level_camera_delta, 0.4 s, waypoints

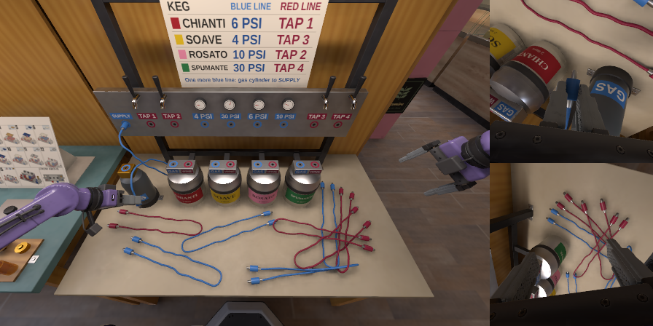R 481 406 322, -14 94 31, 40 34 -85, 94. L -390 581 343, 38 81 45, -92 38 8, 17. Base. Head 1 48. Camera 740, 0 74 67, 100 0 0

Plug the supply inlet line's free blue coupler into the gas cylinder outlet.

R500500500499501501500 L458418562550514518483 B500500500
